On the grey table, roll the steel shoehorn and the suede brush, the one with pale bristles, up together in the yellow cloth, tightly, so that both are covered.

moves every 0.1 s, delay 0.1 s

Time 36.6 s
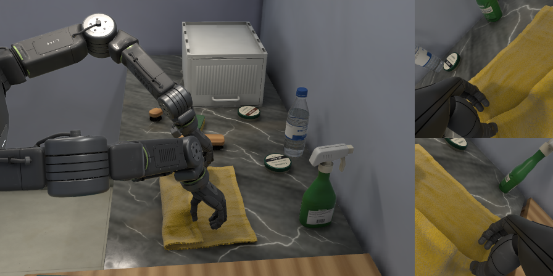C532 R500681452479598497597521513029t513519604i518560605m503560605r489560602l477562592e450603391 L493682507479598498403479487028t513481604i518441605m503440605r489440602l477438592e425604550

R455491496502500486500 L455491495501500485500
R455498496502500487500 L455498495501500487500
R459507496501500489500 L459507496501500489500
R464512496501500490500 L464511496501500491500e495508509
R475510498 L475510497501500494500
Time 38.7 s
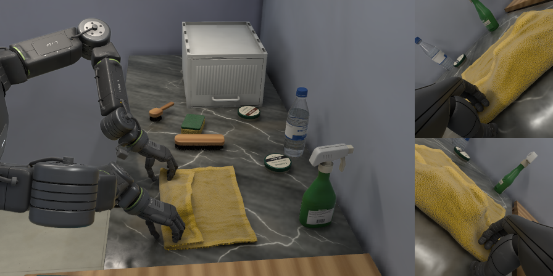C532 R479692448507600501599493513028t513519604i518559605m503560605r489560602l477562592e448609381 L471692505507600501401507487028t513481604i518440605m503441605r489440602l476438592e417613563

R501501500t500504500i500495500m500495500r500495500l500495500 Lt500496500i500505500m500504500r500506500l500505500
Rt500503500i500495500m500495500r500495500l500495500e499509494 L501501500t500496500i500505500m500504501r500506500l500506500
Rt500503500i500495500r500495500l500495500 Li500505500m500504501r500506500l501506500
R500501500t500503500i500494499m500496500r500495500l500495500 L501501500t500496500i500506500m500504500r500506499l501506500
R501501500t500503500i500494499m500496500r500495500l500495500 Lt500496500i500506500m500505500r500507499l500506500
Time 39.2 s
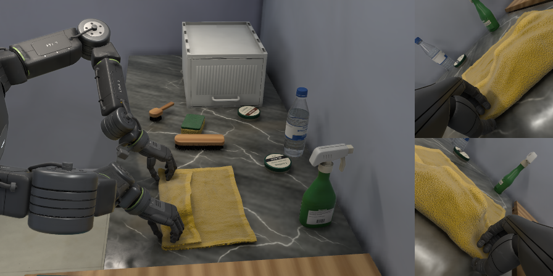C532 R479692449507600501599493513016t513524604i518553606m503552605r489552602l477554592e448611379 L471692505507600501401507487015t513474604i518447606m503447605r489449603l476447592e417613563

Rt500504500i500494500m500496500r500495500l500495500 Lt500495500i500507500m500505500r500506500l500506500
Rm500496500r500495500l500494500 L500502500t500495500i500508499m500505500r500505500l500506500
R500501500t500505500i500494500m500496501r500495500l500494500 Lt499495500i500508499m500505500r500505500l500506500
Rt500506500i500493499m500496500r500494500l500494500 Lt499495500i500508498m500505500r500506500l500506499
R500500500500500501500t500507500i500492499m500495500r500494500l500494500 L499500500t500493499i499503499m500505500
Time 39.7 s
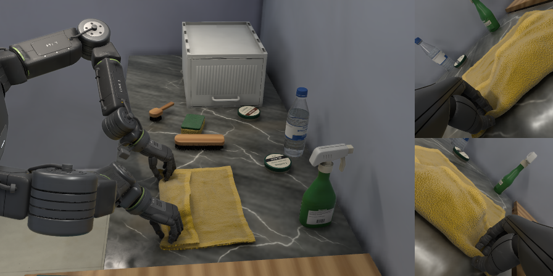C532 R480692449508600501599492513009t513526605i518548606m503547605r489545602l477545592e448611379 L472691505507600501401508487003t513470605i518454606m503454605r489457602l476456592e417613563

R502492500500500503500t500503499i499497499m500494500 L502493500500500503500t500494499m500505500
R504483501499500505500m500494500 L504484500500500505500t500497499m500506500e500484497
R508476502499500507500m501493499 L508477500499500507500t501491497i500505498m500502498
R510473503499500508500t501516496i499492497m501498498 L511473499499500508500t502482494i500510497m501504497
R513473503499500508500t502524493i499489496m501497497r500499500 L514473500499500508500t502475490i499513495m501505496
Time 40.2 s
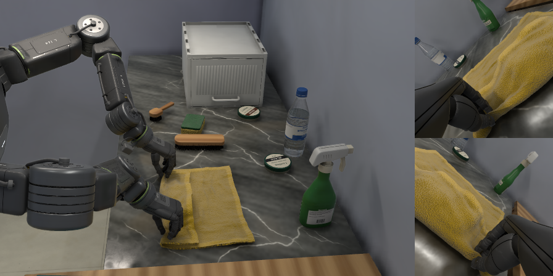C532 R481687449503600500599497513006t512524606i517543606m503542607r489539602l477540592e448608379 L473688506503600500401503487001t512470606i518455606m503458607r489462603l476460591e417609562

R515475503499500508500t503530489i499487494m500495495 L516474500499500508500t502474489i498514494m501507496
R512482502500500506500m500494496 L512482500500500506500
Rt504526490
L500497500500500501500
hold
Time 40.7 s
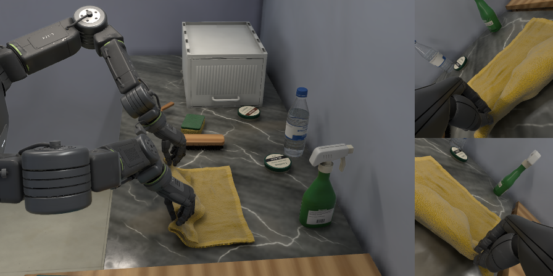C532 R486679450492600499599508513001t511529605i518542605m503543605r489538603l477540592e447602381 L479679506492600499401492487000t511467605i514454606m504457606r489462603l476460591e417603560

L499499500
hold
R504498500500500501500 L504498500500500501500
R515496501499500503500 L515496501500500503500
R526494502499500505500 L526494503500500505500e510498486
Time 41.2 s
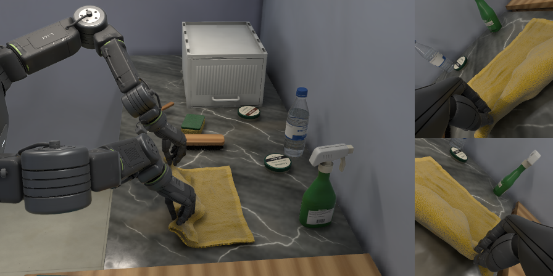C532 R487678450492600499599508513001t511530605i518542605m503544606r489538603l477540592e447602381 L479678506492600499401492487000t511467605i514454606m504457606r489462603l476460591e417603560

R533495503499500507500 L534495504499500507500e514501481
R535498503499500508500 L536498504499500508500
R535502503499500509500 L536502503499500509500
R534506504500500509500 L534506503499500509500
R531511503500500507500 L531511503499500507500
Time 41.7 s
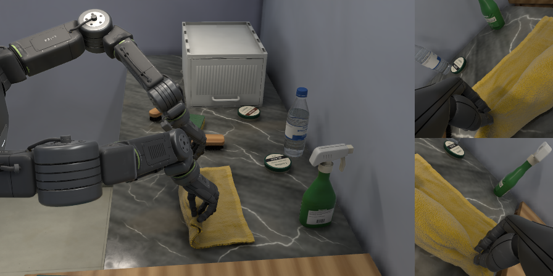C532 R500677452481598497597519513001t511530605i518542605m503544606r489538603l477540592e449603387 L492677507481598498403481487000t511467605i514455606m504457606r489462603l476460591e423604553

R528514502500500504500 L528514503499500504500
R524517500 L524517504
R520518500 L520518504
R515520500 L515520504
R510518500t504523491i499488495m501494497r500501500l500501500 L510518502t504477490i502514495m500506497r500499500l500499501
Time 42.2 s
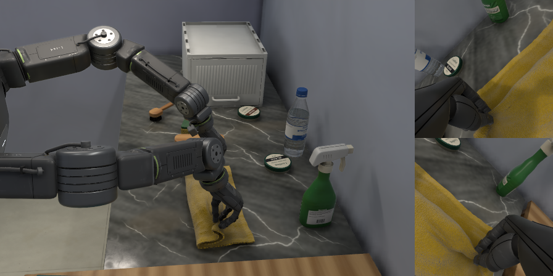C532 R512683453474596496596526513001t511530605i518542605m503544605r489538603l477540592e453612396 L504684509474596496404474488000t511467605i514455606m504457606r489462603l476460591e430613545

R505512499t503514495i499496498m501500499r500506500l499505500 L505512502t503487495i502507497m500500498r500494500l499495501
Rt502501498i500507500m501507499r500510500l499511500 L501505501t501501498i502494500m500493499r500490500l499488501
Rt501495500i500512501m500510500r500514500l500514500 Lt500508499i501490500m500490499r500488500l500486500
Rt501493500i500511500m500509500 Lt500510499i501491499m500491500r501492500l501490500
Rt500493500i500509499r500507500 Lt500508500i501495499r501493500l501495499
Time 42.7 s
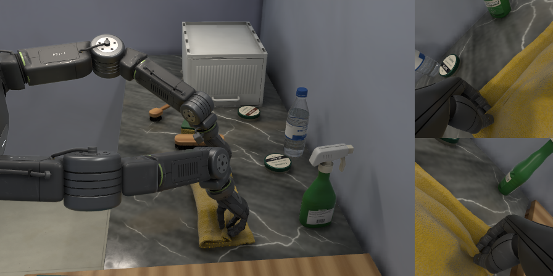C532 R515688453474597497596526513008t513529604i518549606m503550605r489547602l476549592e454615399 L507689510474597496404474488006t513469604i517450606m504451605r489453602l475450592e431617542

Rt500497500i500502499m500501500l501503500 Lt500503500i500499499r500495500l501497499
Rt500499500
Rt500501500 Li500501500m500501500
Ri500499500
R500498500500500498500t500496500i500504500m500505500r500505500l500505500 L500498500501500498500t500506500i500494500m500495500r500494500l500494500
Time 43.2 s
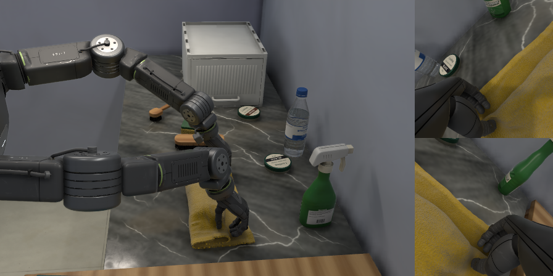C532 R515688453475597497596526513019t513524605i518555605m503554605r489554602l477556592e454615399 L507689510475597496404474488018t513476604i518445605m504445605r489445602l477444591e431617542

R504496500501500493500t500494500i500506500m500506500r500506500l500506500 L504495500501500493500m500494500e500493499
R506490501501500488500t500495500i500505500 L506490500502500488500i500495500e498489503
R503482501501500485500 L504482500501500485500e495482508
R497475500501500485500 L498475500501500485500e492480513
R490471499502500486500 L490471499501500486500
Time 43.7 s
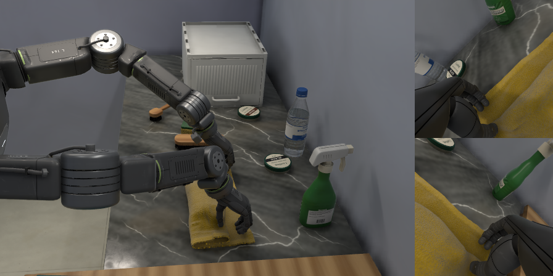C532 R517686453486599498598515513029t512519604i518560605m503560605r489560602l477562592e453613397 L509686510485599498402485487029t513482604i518440605m504440605r489439602l477438591e430614544

R482473498502500488500e491475482 L482473499501500488500
R472479497501500491500e490477481 L471479497501500491500
R463488497501500493500e490484479 L463487496501500493500
R457495496500500494500e491491479 L457495495501500494500
R457503495500500496500e493497482 L457503496500500495500
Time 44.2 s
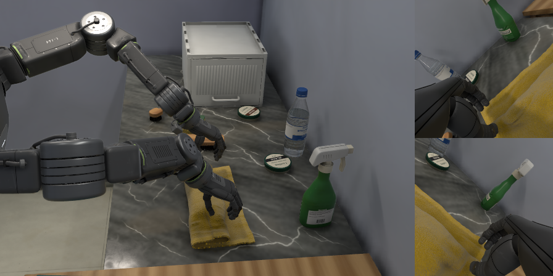C532 R509676452503600500599497513029t512519604i518560605m503560605r489560602l477562592e449603388 L502676509503600500401503487029t513482604i518440605m504440605r489439602l477438591e423604552

R462511496500500498500 L461512496
R470516497 L470516497
R482513498 L483512498
R492506499
hold
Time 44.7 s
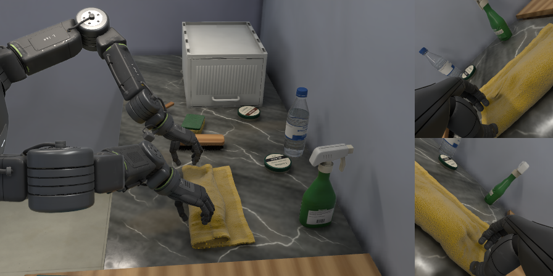C532 R495680451507600501599493513029t512519604i518560605m503560605r489560602l477562592e448603382 L487680507508600501401508487029t513482604i518440605m504440605r489439602l477438591e419604559

hold
hold
L499499500
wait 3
R499507500 L499506500
R500514500 L499514500
R501520500 L499520500
